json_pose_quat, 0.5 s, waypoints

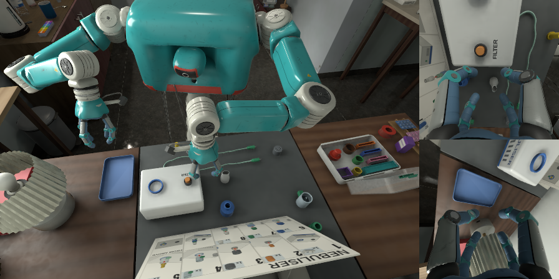R 412 -248 191, 43 4 -90, 90 -16 42, 50, tips 0 -32 123, 31 0 123, 0 32 123, -31 0 123. L 455 73 141, 2 0 -100, -51 -86 -1, 57, tips 0 35 123, 35 0 123, 0 -35 123, -36 0 123. Base. Camera 771 113 696, -60 -4 -80, -8 100 0
{"right": {"position": [0.412, -0.248, 0.191], "rotation": [0.129, 0.740, 0.636, 0.178], "gripper": 0.050, "thumb": [0.000, -0.032, 0.123], "index": [0.031, 0.000, 0.123], "middle": [0.000, 0.032, 0.123], "ring": [-0.031, 0.000, 0.123]}, "left": {"position": [0.455, 0.073, 0.141], "rotation": [0.002, -0.964, 0.265, -0.009], "gripper": 0.057, "thumb": [0.000, 0.035, 0.123], "index": [0.035, 0.000, 0.123], "middle": [0.000, -0.035, 0.123], "ring": [-0.036, 0.000, 0.123]}, "base": [0.000, 0.000, 0.000]}

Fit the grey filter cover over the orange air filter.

{"right": {"thumb": [0.000, -0.032, 0.124]}, "left": {"position": [0.349, 0.240, 0.123], "rotation": [0.003, -0.884, 0.467, -0.002], "thumb": [0.000, 0.036, 0.123], "middle": [0.000, -0.035, 0.124]}}
